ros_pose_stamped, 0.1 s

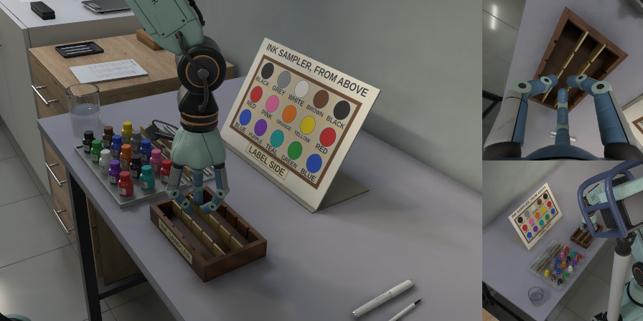R 493 -1 825, -1 -4 -100, 87 49 -3, 17, tips 0 -18 147, 13 8 146, -13 8 146. Base. Camera 479 -731 1343, 10 86 -51, 100 -9 4
pose: {position: {x: 0.4927, y: -0.0007, z: 0.8250}, orientation: {x: 0.505, y: 0.863, z: -0.019, w: 0.004}}
gripper: {position: 0.0165}
thumb: {thumb_x: 0.0000, thumb_y: -0.0176, thumb_z: 0.1465}
index: {index_x: 0.0134, index_y: 0.0084, index_z: 0.1459}
middle: {middle_x: -0.0132, middle_y: 0.0079, middle_z: 0.1459}
base: {forward: 0.0000, left: 0.0000, turn_left: 0.000}

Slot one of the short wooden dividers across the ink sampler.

pose: {position: {x: 0.4909, y: 0.0310, z: 0.8430}, orientation: {x: 0.504, y: 0.863, z: -0.024, w: 0.000}}
gripper: {position: 0.0179}
thumb: {thumb_x: 0.0000, thumb_y: -0.0173, thumb_z: 0.1465}
index: {index_x: 0.0144, index_y: 0.0084, index_z: 0.1469}
middle: {middle_x: -0.0142, middle_y: 0.0081, middle_z: 0.1462}
